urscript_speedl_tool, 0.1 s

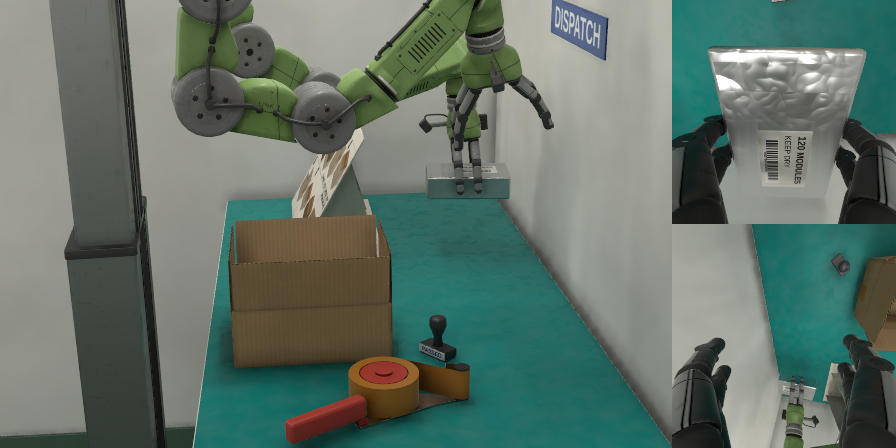R 260 388 1597, 21 94 27, -98 22 1, 126, tips 18 -74 146, 18 74 146, -18 74 147, -18 -74 146. L 260 595 2008, 9 100 0, 6 0 100, 104, tips 18 61 148, 18 -59 147, -18 -59 147, -18 60 147. Base. Camera 765, -1 32 95, 100 2 0

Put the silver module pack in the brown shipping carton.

speedl(in_tool([0.007, 0.000, -0.001, 0.00, 0.00, 0.00]), a=5) # right
rq_move(1) # right
set_thumb([0.000, 0.000, 0.000]) # right
set_index([0.000, 0.000, 0.000]) # right
set_middle([0.000, 0.000, 0.000]) # right
set_ring([0.000, 0.000, 0.000]) # right
speedl(in_tool([-0.035, -0.258, -0.077, -0.04, -0.01, -0.15]), a=5) # left
rq_move(75) # left
set_thumb([0.000, 0.000, 0.000]) # left
set_index([0.000, 0.000, 0.000]) # left
set_middle([0.000, 0.000, 0.000]) # left
set_ring([0.000, 0.000, 0.000]) # left
set_base([0.000, 0.000, 0.00])
